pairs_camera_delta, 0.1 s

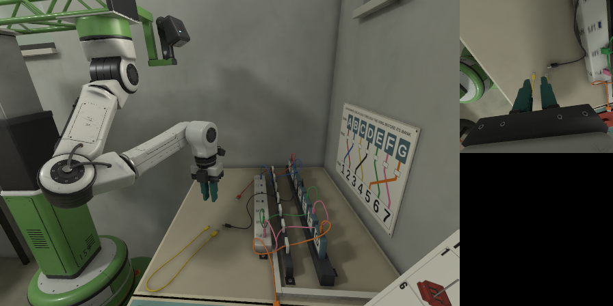R -67 149 724, 7 93 36, 94 6 -35, 20. Base. Camera 514, -6 -93 -36

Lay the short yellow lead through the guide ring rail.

position x=-32 y=+29 z=-28 rotation rx=+0.4 ry=+10.5 rz=+4.7 | base forward=+0 left=+0 turn_left=+0.0
